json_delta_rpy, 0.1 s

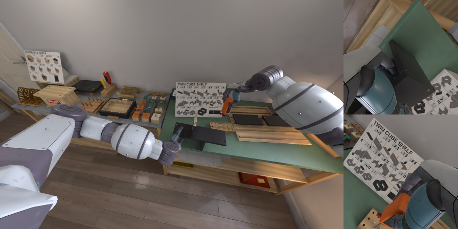R 739 -242 301, 0 0 -100, 94 34 0, 35, tips 21 30 153, 30 85 155, 6 85 154. L 595 30 126, 96 -29 0, 0 0 100, 50, tips 21 -23 154, 30 -93 154, 6 -94 154. Base. Camera 130 14 755, 70 12 -71, 17 -99 0

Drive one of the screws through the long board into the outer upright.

{"right": {"position": {"x": -0.5, "y": 2.0, "z": 5.2}, "grip": 0.17}}
